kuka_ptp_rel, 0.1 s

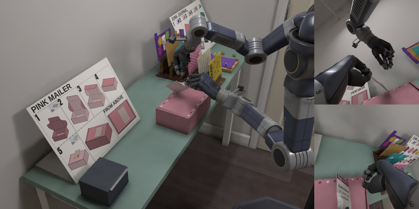R joints 5 50 -43 77 10 -104 69, 565 -75 171, -13 14 -98, 81 -56 -19, 6, tips 15 36 124, 24 57 125, 6 57 125, -10 40 66, -21 39 59. L joints -50 -4 4 86 62 49 -60, 497 -5 170, 92 -9 -37, -38 -5 -92, 0, tips 15 -44 124, 24 -51 126, 6 -51 125, -10 -42 59, -21 -41 53. Torso joints 641. Base. Camera 75 1045 815, 40 -73 -56, -88 -48 -1

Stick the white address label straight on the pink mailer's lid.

R: PTP_REL {A1 0.46, A2 0.11, A3 0.12, A4 -0.20, A5 1.84, A6 1.13, A7 -3.64}
R: GRIP(6.2)
L: PTP_REL {A1 -0.54, A2 1.33, A3 -0.94, A4 -1.38, A5 2.06, A6 3.79, A7 1.28}
